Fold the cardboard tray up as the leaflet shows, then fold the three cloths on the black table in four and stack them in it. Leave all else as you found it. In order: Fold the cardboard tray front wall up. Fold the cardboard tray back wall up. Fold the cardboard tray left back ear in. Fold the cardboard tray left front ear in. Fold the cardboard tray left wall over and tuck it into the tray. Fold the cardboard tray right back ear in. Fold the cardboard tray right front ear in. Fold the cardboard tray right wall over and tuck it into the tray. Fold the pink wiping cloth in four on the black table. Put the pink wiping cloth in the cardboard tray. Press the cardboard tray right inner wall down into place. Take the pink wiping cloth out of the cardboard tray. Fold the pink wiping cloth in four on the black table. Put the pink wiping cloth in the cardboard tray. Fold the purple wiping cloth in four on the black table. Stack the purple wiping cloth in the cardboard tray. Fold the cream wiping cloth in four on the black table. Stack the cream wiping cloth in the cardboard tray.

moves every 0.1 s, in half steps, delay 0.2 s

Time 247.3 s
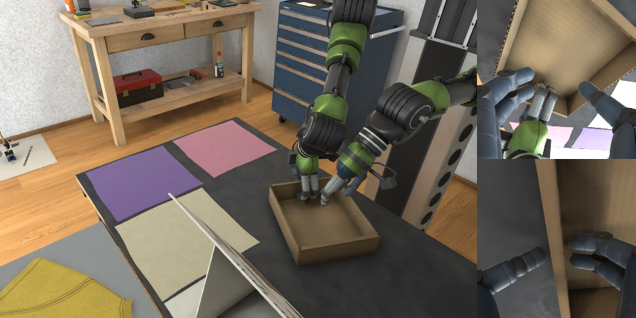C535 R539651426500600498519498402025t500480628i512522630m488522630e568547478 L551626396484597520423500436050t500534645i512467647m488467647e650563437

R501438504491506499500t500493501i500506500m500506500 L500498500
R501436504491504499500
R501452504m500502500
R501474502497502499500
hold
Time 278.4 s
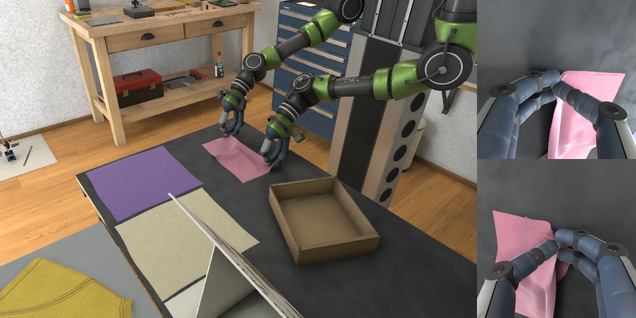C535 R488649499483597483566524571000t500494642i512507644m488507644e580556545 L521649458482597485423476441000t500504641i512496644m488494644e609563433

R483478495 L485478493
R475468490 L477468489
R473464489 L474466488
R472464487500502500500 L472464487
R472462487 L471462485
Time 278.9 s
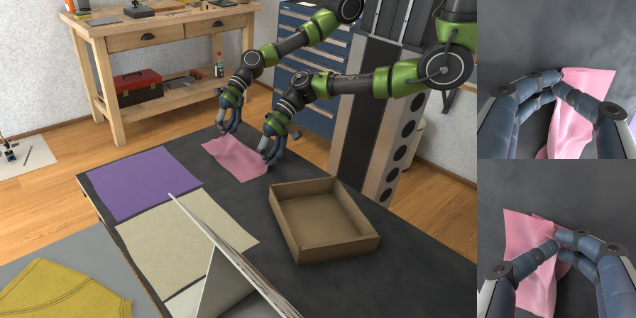C535 R486646498483597483566524571000t500494642i512507644m488507644e579556545 L518646457481597485423476441000t500504641i512496644m488494644e609563433

R471462485 L469462484
R469462484 L471462483
R468460482498500501500 L470460481497500503500
R468458482496500501500 L469458479496500506500
R467456480495500504500 L467456478496500506500
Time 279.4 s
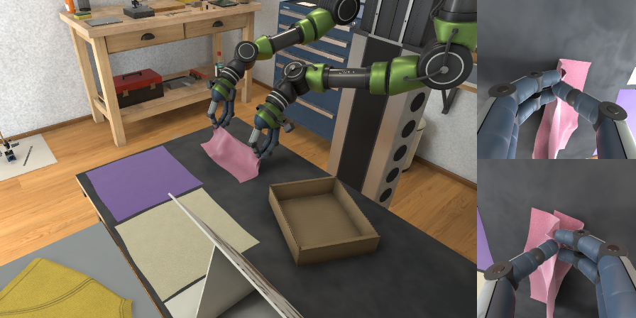C535 R479638495483597483567524570000t500494642i512507644m488507644e577557545 L511638453482597485423476441000t500504641i512496644m488494644e609563434

R467454478496500506500 L466454476496500506500
R465454474494500506500 L467454473496500506500
R467454473 L467454473496500506500
R467456472495500504500 L467456472496500506500
R465458472496500506500 L467460472496500506500
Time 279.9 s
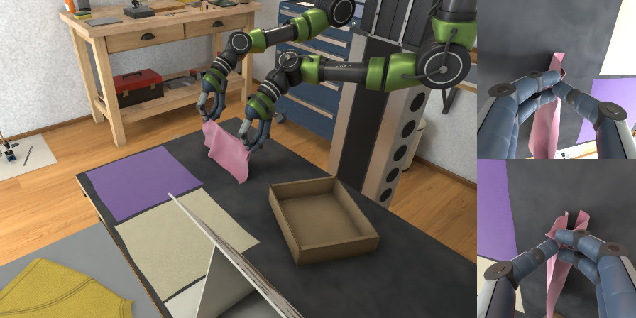C535 R472628490480596479566529569000t500494642i512507644m488507644e573558544 L504628448478596482424472442000t500504641i512496644m488494644e608563435

R465466474494500506500 L467466473494500506500
R468470475494500506500 L470470475494500506500
R470476475492500507500 L470476477494500508500
R470480477492500507500 L472480476494500508500
R471484478492500507500 L472484476493500509500
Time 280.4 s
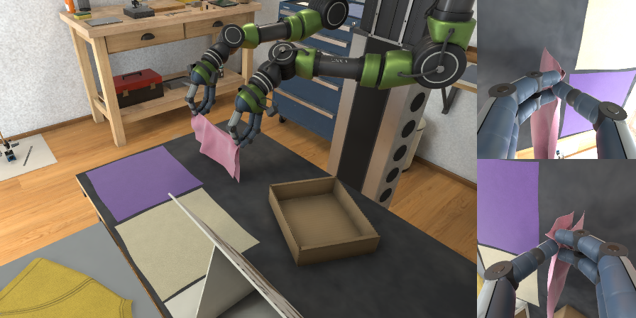C535 R465621484477594476565534568000t500494642i512507644m488507644e568560543 L496621442474594479425466443000t500504641i512496644m488494644e606563437

R471486478492500507500 L473486478493500509500
R474488480492500507500 L473488478493500511500
R474490480491500510500 L476490479493500511500
R474490482491500510500 L476492479493500511500
R477494483493500509500 L478494480493500509500
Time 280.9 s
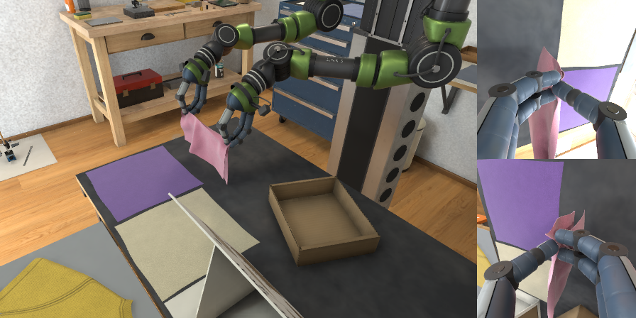C535 R458618478472591470563541566000t500494642i512507644m488507644e563561542 L490617437467591475428459445000t500504641i512496644m488494644e603563438

R485496488 L485496488
R494498494497502503500 L494498494
hold
hold
hold
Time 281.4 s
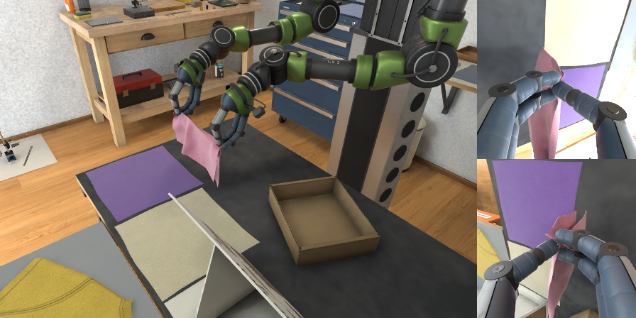C535 R454617475468588466561547564000t500494642i512507644m488507644e560562540 L486617434463589472430454446000t500504641i512495644m488494644e602564438

hold
R501498502
hold
hold
hold
hold
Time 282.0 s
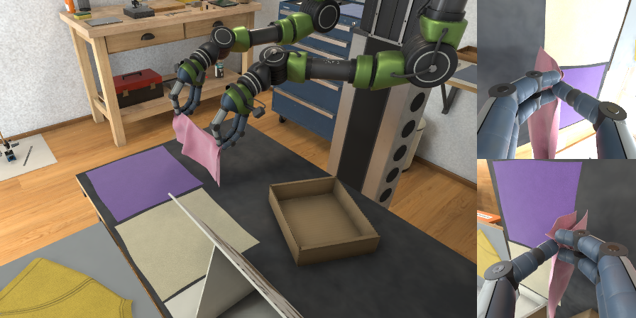C535 R454617475467588466561547564000t500494642i512507644m488507644e561562541 L486617434463589472430454446000t500504641i512495644m488494644e601564438

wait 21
R505504502 L507504502
R508510506 L510510503
R513516508 L513516506
R514516510 L516516509
R517516513 L519516512
R521514516 L525516517
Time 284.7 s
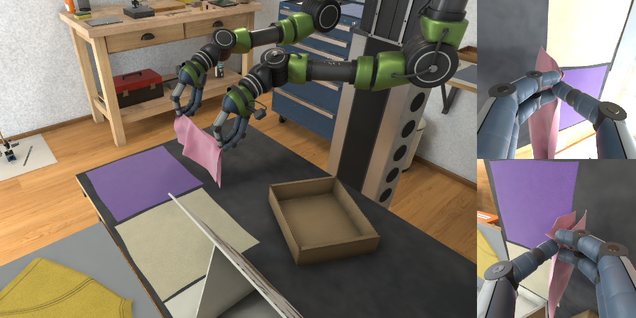C535 R455619476467588466561547564000t500494642i512507644m488507644e561562541 L487619435463589471430453446000t500504641i512495644m488494644e602564438

R526514518 L528516518
R529514522 L530516519
R529512522500498500500 L528514520
R529514522 L528514520
R526512520 L528514520
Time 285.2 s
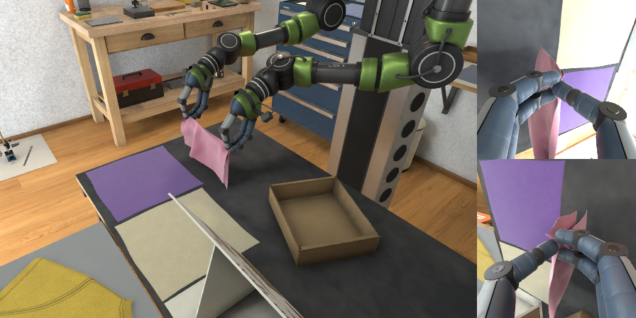C535 R460622480467588466561547564000t500494642i512507644m488507644e565561542 L491622438463588471430453446000t500504641i512495644m488494644e604563437

R526512520502500499500 L528514520
R528514520 L528514520501500497500
R528516520 L528516520
R529520522501500497500 L529518522503500497500
R529522522503500497500 L531522521503500497500
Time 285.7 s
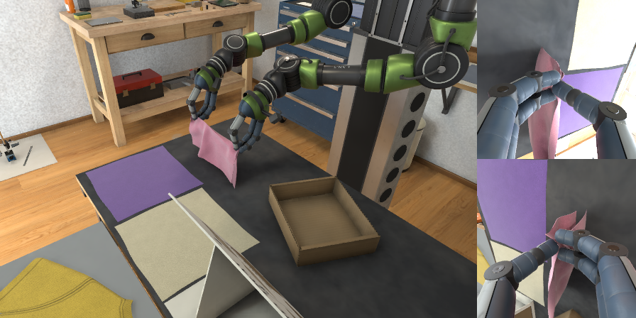C535 R465625484468589467561546564000t500494642i512507644m488507644e571559543 L497625442464589472429454446000t500504641i512495644m488494644e607563436

R529524522505500496500 L531526521504498494500
R529528522505500496500 L531530521
R529530522505500496500 L531532521504500494500
R529532522504500494500 L531532521
R529532522504500494500 L528532520504500494500
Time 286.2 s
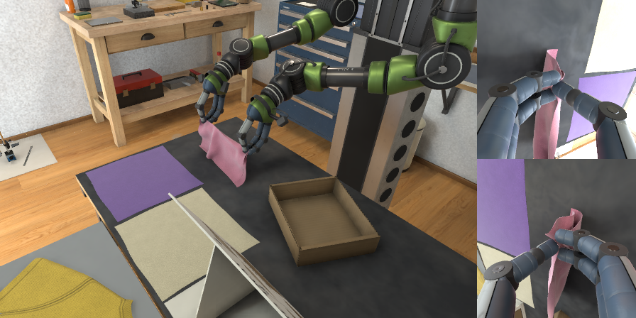C535 R471631489470590469562543566000t500494642i512507644m488507644e575558544 L503631447466590473429457445000t500504641i512496644m488494644e608563435

R529532522506500494500 L528532520506500494500
R526532520506500494500 L526532518507500491500
R526534520508500493500 L526532518507500491500
R524532519506500494500 L526532518506500492500
R523530517506500494500 L526530518506500492500
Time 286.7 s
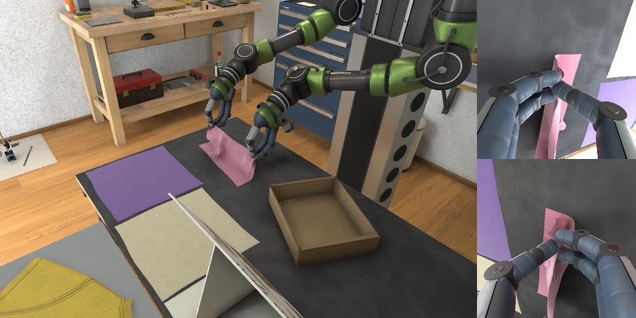C535 R477638493475593473564537567000t500494642i512507644m488507644e578557544 L509638452471593477426463444000t500504641i512496644m488494644e609563434

R523526517507500495500 L523528517506500494500
R522524515507500495500 L522524515506500494500
R521520516507500495500 L520520514506500494500
R520520514506500494500 L522520513504500494500
R518518515506500494500 L519518512504500494500
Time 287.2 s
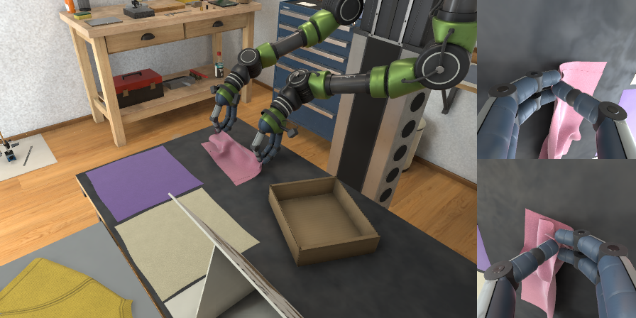C535 R482644497478595477565531569000t500494642i512507644m488507644e579556543 L514644456475595481425469442000t500504641i512496644m488494644e608563434

R517516513506500494500 L517516513504500494500
R515512512 L515512512504500494500
R514510510 L514510510
R512508511502500499500 L513508508503500497500
R512508509502500499500 L513508506
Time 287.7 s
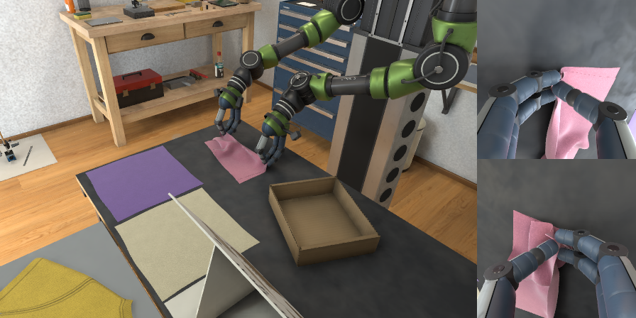C535 R486648500482597481567526570000t500494642i512507644m488507644e579556543 L518648458479596484423474441000t500504641i512496644m488494644e608563434

L508504504501500497500
R503502503502500499500 L505502502
hold
hold
hold
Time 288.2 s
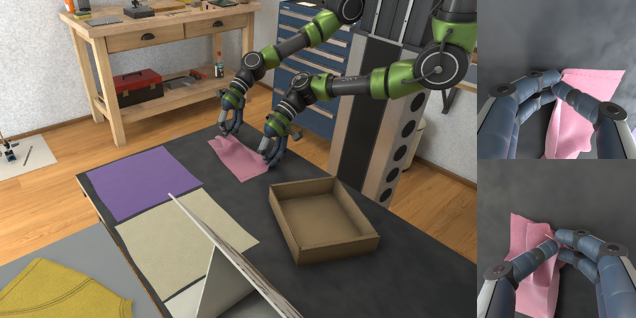C535 R488649501483597482567525570000t500494642i512507644m488507644e581556543 L519649460481597485423475441000t500504641i512496644m488494644e608563434

R503486501503500497500 L503486501503500497500
R506472504504500494500 L505472502504500494500
R508464506506500494500 L508464504506500494500
R511464507506500494500 L510466505506500494500
R511472507506500494500 L511472507506500492500
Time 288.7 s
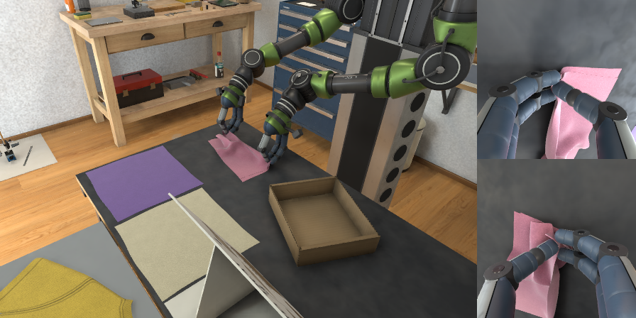C535 R488647501485598484567522571000t500494642i512507644m488507644e581555544 L520646460483598486423478441000t500504641i512496644m488494644e608563433

R511480507508500493500 L511480507506500492500
R510490509508500493500 L511488507506500492500
R510494509508500493500 L512494509506500492500
R512498511508500493500 L514498510506500492500
R514498510508500493500 L514500510506500492500
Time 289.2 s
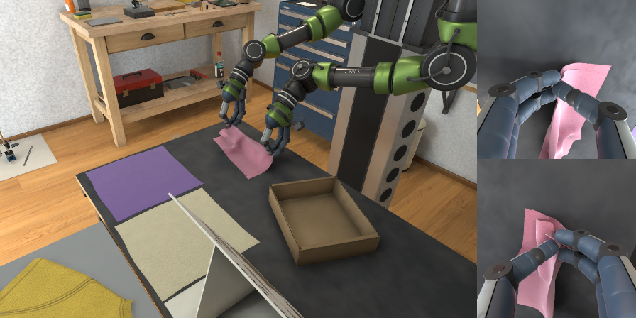C535 R490642503490599489568515572000t500494642i512507644m488507644e583554545 L522642462488599491421485440000t500504641i512496644m488494644e611563432

R517500511506500494500 L517500511507500491500
R517500511506500494500 L517500511507498491500
R515500512506500494500 L517498511508498493500
R515500512508500493500 L515500512506500494500
R515502512508500493500 L514502510506500494500
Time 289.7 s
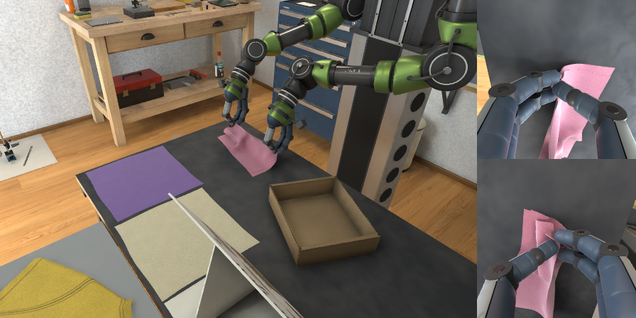C535 R493642505495600494569508572000t500494642i512507644m488507644e584554546 L525642464495600495421493439000t500504641i512496644m488494644e611563432

R515506512506500494500 L514506510504500492500
R515510512506500494500 L516512509504500494500
R515516512 L517516511504500494500
R514520510505500496500 L516520509504500494500
R514522510505500496500 L514520510504500494500
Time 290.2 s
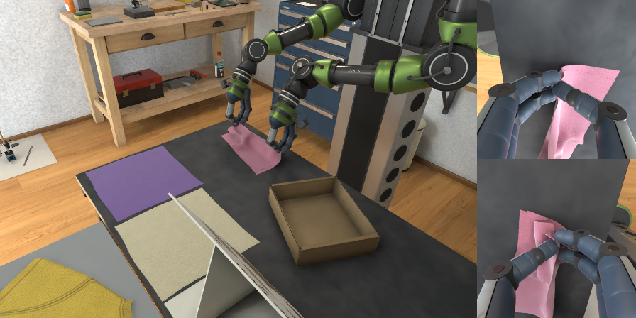C535 R497643508500600499569501572000t500494642i512507644m488507644e584554547 L528643467499600499421499439000t500504641i512496644m488494644e611563432

R514520510507500495500 L513520508504500494500
R512518511507500495500 L512518509504500494500
R512514509505500496500 L512516509504500494500
R509512507503500497500 L512512509
R509508507 L513510506503500497500
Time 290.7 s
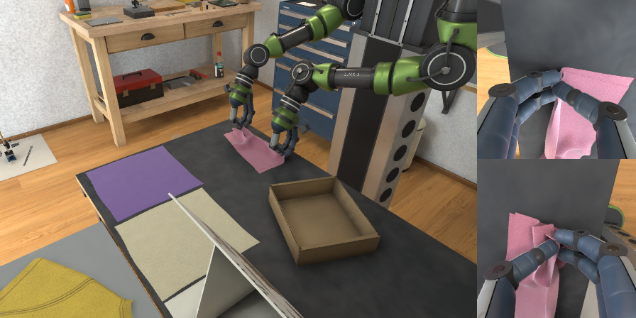C535 R500647510503600504569495572000t500494642i512507644m488507644e584554547 L531647469504600502421504439000t500504641i512496644m488494644e610563432

R509508507501500497500 L510508505
L508506504
hold
hold
hold
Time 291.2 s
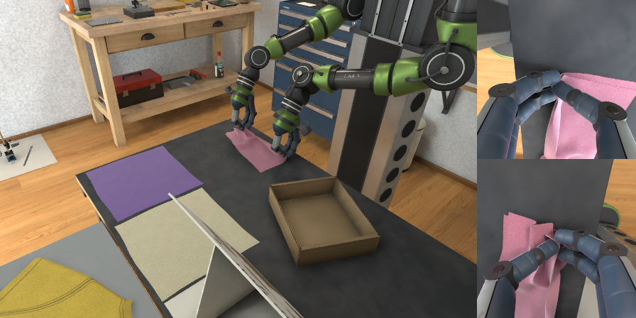C535 R501649511505600505569493572000t500494642i512507644m488507644e584554547 L533649470505600504421507439000t500504641i512496644m488494644e610563432

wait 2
Rt500520489i500485493m500484493 Lt500480488
Rt500516492i500488495m500487495 Lt500487493i500511495m500512494
Rt500514493i500490496m500489496 Lt500501501i500498500m500500499
Rt500509496i500494497m500493497 Lt500510504i500491502m500492502
Rt500498500i500501500m500501500 Lt500512504i500490502m500492502
Rt500492503i500506502m500506502 Lt500512503i500491502m500492502
Rt500491503i500507502m500507502 Lt500505501i500496501m500497501
Rt500492503i500506502m500507502 Lt500501500i500499500
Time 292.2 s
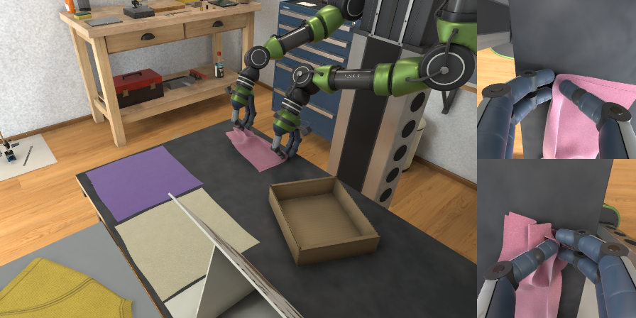C535 R501649512505600505569493572000t500492643i512508645m488508645e584554547 L533649470506600504421507439009t500513645i512488646m488488646e610563432

Rt500494501i500506501m500506501 Lt500501500i500498500m500498500
hold
R502500499i500502500
hold
Rt500497500i500503500m500503500 Lt500504500i500496500m500496500
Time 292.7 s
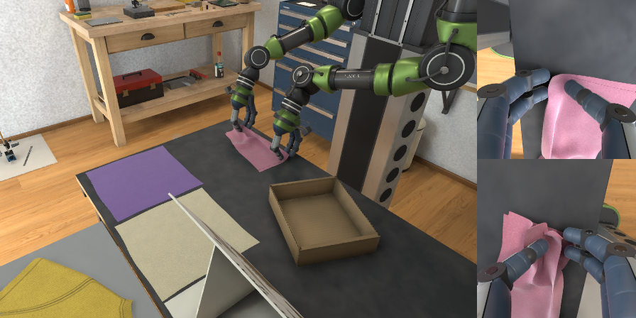C535 R501649512505600505569493572018t500482646i512517647m488517647e584554547 L533649470506600504421507439017t500518646i512483647m488484647e610563432

Li500497500
R503498501 Lt500503500
Li500499500
Rt500497500i500504500m500504500 Lt500503500i500496500m500497500
Rt500497500 Lm500497500
L503500501i500497500
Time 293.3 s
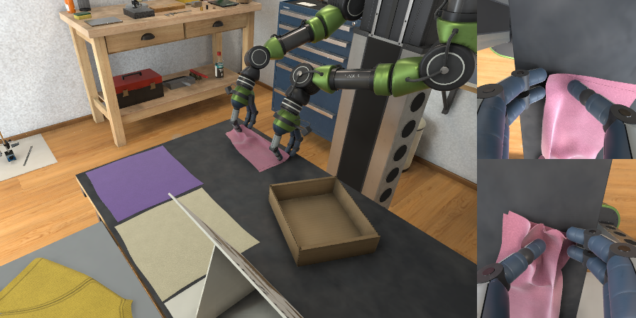C535 R502649512505600505569493572023t500479646i512520647m488519647e584554547 L533649470506600504421507439024t500521646i512480647m488480647e610563432

Ri500501500
Rt500497500i500502500m500503500 L502498499t500502500i500498500m500497500
R503496501 L502496499t500502500
R503492501t500496500i500504500m500504500 L502492499t500504500i500496500m500496500
R503488501 L503488501
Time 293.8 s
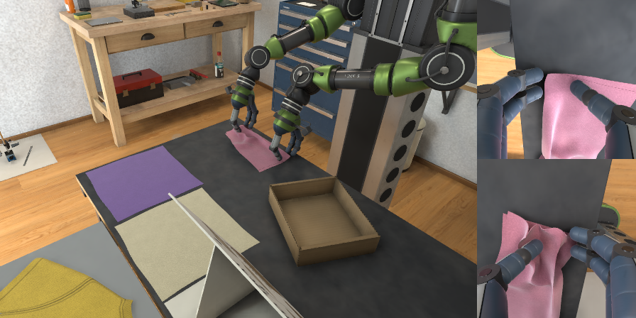C535 R502649512505600505569493572031t500475646i512524647m488524647e584554547 L533649470505600504421507439031t500525646i512476647m488476647e610563432

R500484500t500497500i500504500m500503500 L503482501t500504500i500496500m500497500
R500480500 L500478500
R500476500499500503500t500497500i500503500m500503500 L500476500498500501500t500503500i500497500m500497500
R498470501 L499472498
R496466499t500497500i500503500m500503500 L499468496499500503500t500503500i500497500m500497500
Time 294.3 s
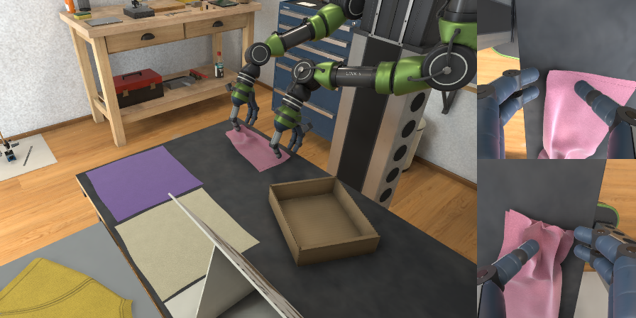C535 R502646512505600505569493572040t500471646i512528647m488528647e585553547 L534646470505600504421507439041t500530646i512472647m488472647e611563431

R496462499498500501500 L498462494499500503500
R495460498498500501500t500497500i500503500m500503500 L497460492499500503500t500503500i500497500m500497500
R493454498497500503500 L497454492497500503500
R491456499 L497456492
R494468500 L498468494
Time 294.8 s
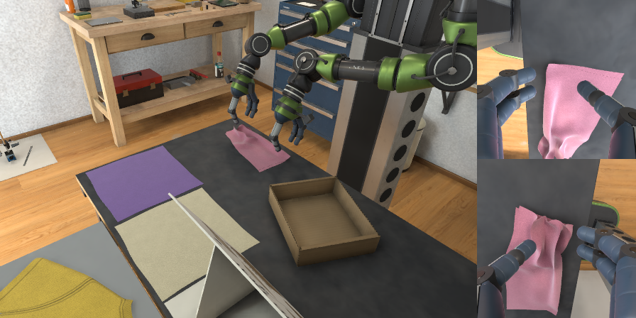C535 R501638512503600503569495572047t500467646i512532647m488531647e588552547 L533638469504600503421505439048t500533646i512468647m488469647e613562430

hold
hold
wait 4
R500502500 L500500500
hold
hold
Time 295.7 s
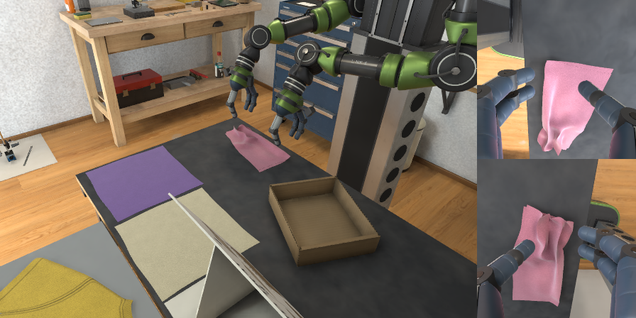C535 R500633512502600502569497572049t500466646i512533647m488532647e589551547 L533633468503600502421504439049t500534646i512467647m488468647e614562429

hold
R494508494498506501500t500501500i500499500m500498500
R489516487498514501500t500506499i500495499m500495499
R486524484499518503500t500504500i500496500m500496500
R486524484499520503500t500509498i500493499m500493499
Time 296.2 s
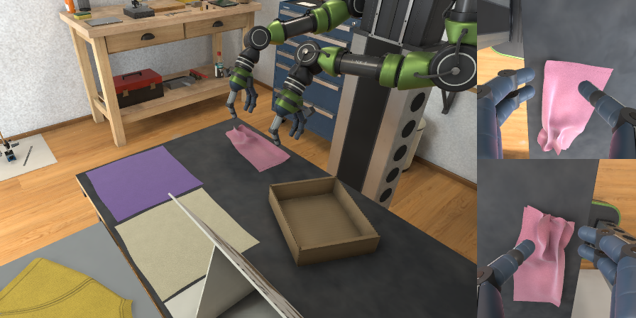C535 R499634511502600502570497571048t500467646i512532647m488532647e589551547 L533633468503600502421503439049t500534646i512467647m488468647e614562429

R489526487499520503500t500502500i500497500m500498500
R490524489499520503500t500507499i500495499m500495499
R492524490499520503500t500514496i500489497m500488497
R493524492499518503500t500502500i500498500m500497500
R496522495498512501500t500496501m500502501
